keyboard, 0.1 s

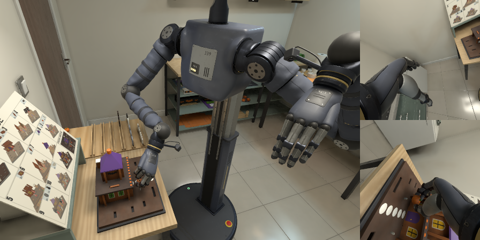R -144 652 557, -58 81 -9, 16 1 -99, 18, tips 14 28 124, 25 63 126, 6 58 125, -10 43 55, -22 42 50. L 258 284 357, 0 100 0, 74 0 68, 96, tips 15 12 123, 21 -106 124, 4 -106 125, -13 -107 122, -28 -104 102. Base. Camera 731, 2 54 84, 100 -3 0

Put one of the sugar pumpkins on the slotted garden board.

R> f4 x15 thumb 0 -2 1 index 0 2 0
